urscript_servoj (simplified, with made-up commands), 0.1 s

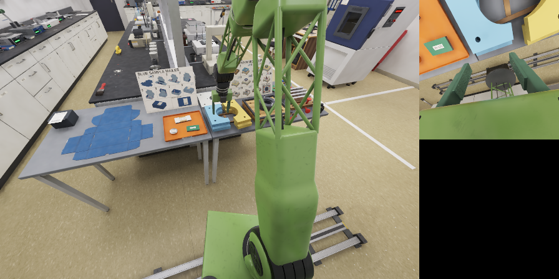R joints -16 30 112 0 38 1, 733 197 160, -1 0 -100, 26 -96 0, 80. Torso joints 586. Base. Head 5 49. Camera 18 202 704, 66 6 -75, 9 -100 0
servoj([-0.2855, 0.5270, 1.9632, -0.0014, 0.6569, 0.0184])
rq_move(59)
set_torso([0.586])
set_base([0.000, 0.000, 0.0000])
set_head([0.0909, 0.8496])

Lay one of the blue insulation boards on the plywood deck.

servoj([-0.3100, 0.5968, 1.8479, -0.0042, 0.6952, -0.0023])
